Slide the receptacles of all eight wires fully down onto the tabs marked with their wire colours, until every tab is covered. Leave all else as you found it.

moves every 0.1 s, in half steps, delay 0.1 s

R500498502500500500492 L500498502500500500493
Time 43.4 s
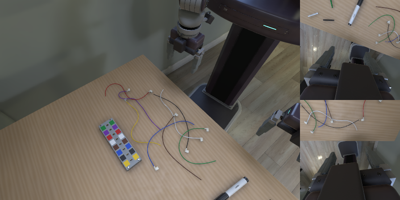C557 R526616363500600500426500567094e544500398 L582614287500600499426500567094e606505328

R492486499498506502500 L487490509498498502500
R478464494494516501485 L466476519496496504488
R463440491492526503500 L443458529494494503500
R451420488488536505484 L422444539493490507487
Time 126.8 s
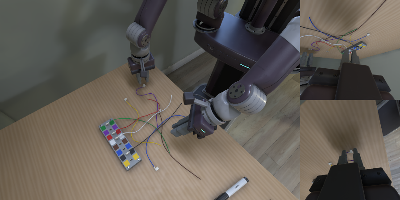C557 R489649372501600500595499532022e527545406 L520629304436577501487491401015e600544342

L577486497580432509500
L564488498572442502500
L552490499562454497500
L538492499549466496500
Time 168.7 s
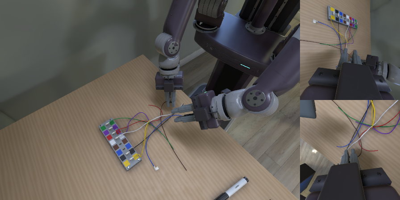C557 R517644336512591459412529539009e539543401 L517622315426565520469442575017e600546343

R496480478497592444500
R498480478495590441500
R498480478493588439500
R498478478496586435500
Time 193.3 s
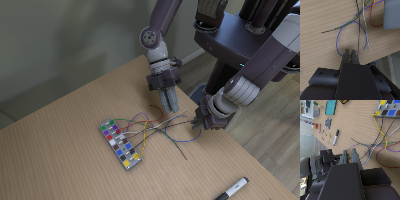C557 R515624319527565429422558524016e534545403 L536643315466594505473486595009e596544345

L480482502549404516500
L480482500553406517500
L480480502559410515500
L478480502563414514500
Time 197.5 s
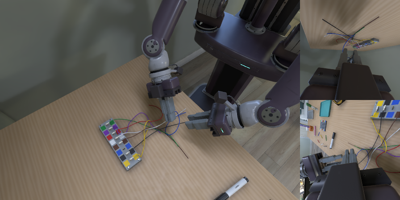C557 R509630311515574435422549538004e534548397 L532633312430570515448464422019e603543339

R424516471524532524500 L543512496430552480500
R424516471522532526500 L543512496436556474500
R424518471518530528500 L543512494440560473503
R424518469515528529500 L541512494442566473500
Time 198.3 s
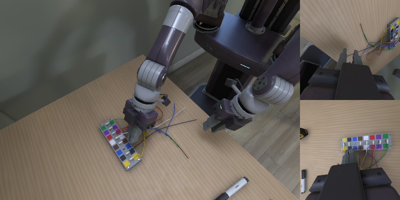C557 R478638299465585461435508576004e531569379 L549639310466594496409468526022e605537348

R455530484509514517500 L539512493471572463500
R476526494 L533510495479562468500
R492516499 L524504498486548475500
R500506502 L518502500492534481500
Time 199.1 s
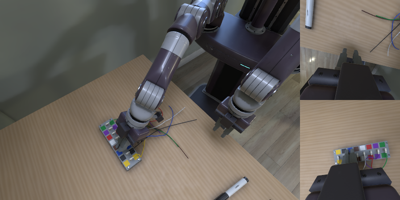C557 R472644296457584467440500580004e530581374 L557641308490599491433500574022e602538348

hold
R502502502500498500500
R502506502
R500508504
R500506502
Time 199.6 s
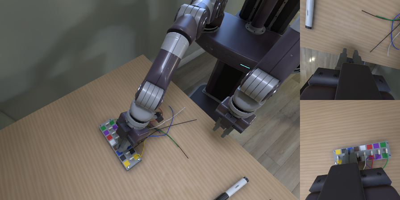C557 R472646296457584467439500580004e530581374 L557641308490599491433500574022e602539348

R498504502
R496502500502500500500
R498506502 L500500502
R498510502500500500500
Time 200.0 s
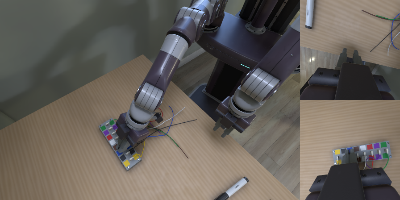C557 R472646296457585468439500579004e529584374 L557641308490599491433500574022e601539348

R498514504
R498516504502500498500
R498518504
hold
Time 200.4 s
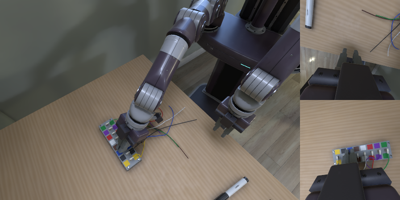C557 R472647296458585468439500579004e529585374 L557641308490599491433500574022e601539348

hold
R497524506
R497532506504502498500
R499538508
R499542508504500496500
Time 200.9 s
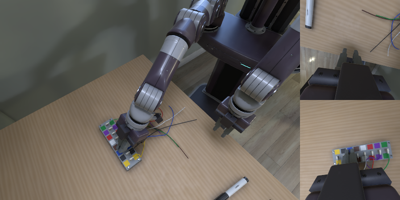C557 R472647296458585468440500580004e529586373 L557641308490599491433500574022e601539348

R499542508
hold
hold
R499512506502500500500
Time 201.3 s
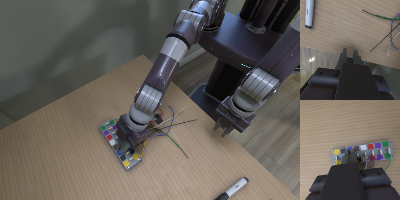C557 R472648296458585468439500580004e529586373 L557641308490599491433500574022e601539348

R500492502500500502500
R502488502498500502500
hold
hold
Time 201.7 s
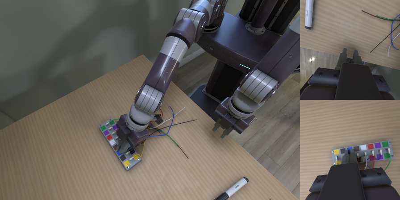C557 R472648296458584467439500580004e529583374 L556642308490599491433500574022e602539348

R500488502500500502500
hold
hold
R502496504500500500500
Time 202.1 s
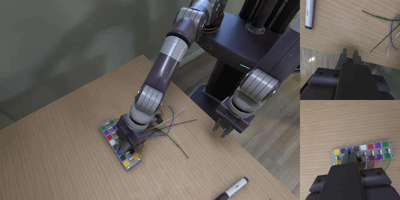C557 R472648296457585468439500580004e529583374 L557641308490599491433500574022e602538348

hold
hold
hold
R502496504500500500510
R502496504500500500507
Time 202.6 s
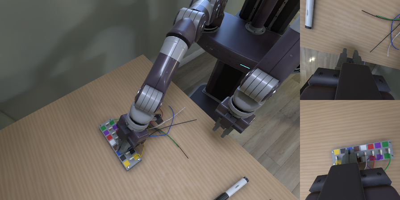C557 R472648296458585468439500580007e529584374 L557641308490599491433500574022e602538348

hold
hold
hold
R502486502500500502500
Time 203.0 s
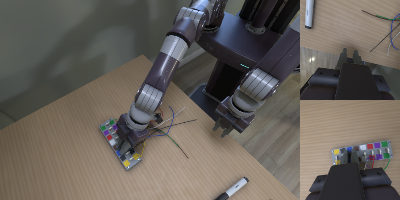C557 R472648296458585468439500580011e529584374 L557641308490599491433500574022e601539348

R504468502498500502508
R511452515498496502500
R519442532500490500523
R527438555502480498500
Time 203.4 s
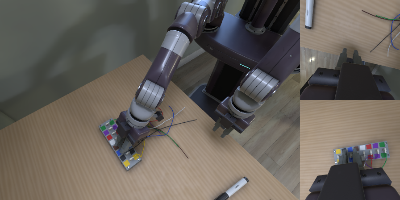C557 R473641298457584466438500578034e531572377 L557641308490599491433500574022e601539348

R531442577502470496516
R529450581502468496500
R524460570502472498507
R518472550502478498500
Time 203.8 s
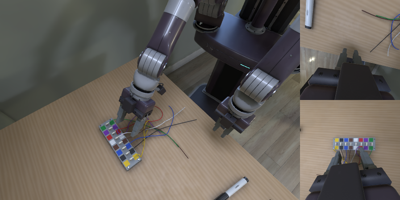C557 R479630312465584459423500564066e534551391 L557641308490599491433500574022e601539348

R513480535502486498500
R508488521502492498500
hold
R502498502
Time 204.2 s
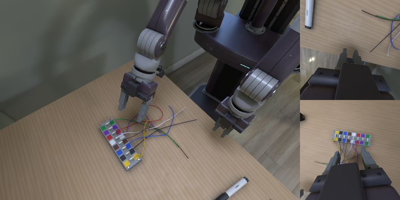C557 R481626319470585456417500556066e534547395 L557641308490599491433500574022e601539348

hold
hold
hold
hold
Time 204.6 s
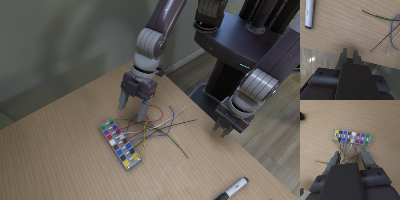C557 R481626319470585457417500556066e534547395 L557641308490599491433500574022e601539348

hold
hold
R502498502
hold
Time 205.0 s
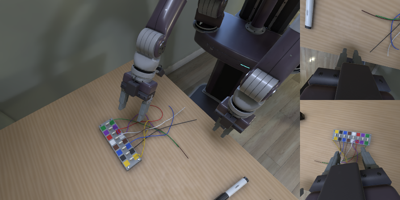C557 R481626319470585457417500556066e534547395 L557641308490599491433500574022e601539348

hold
hold
hold
hold
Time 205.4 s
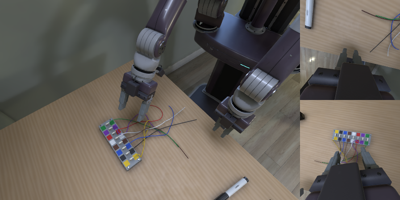C557 R481626319470585457417500556066e534547395 L557641308490599491433500574022e601539348

done
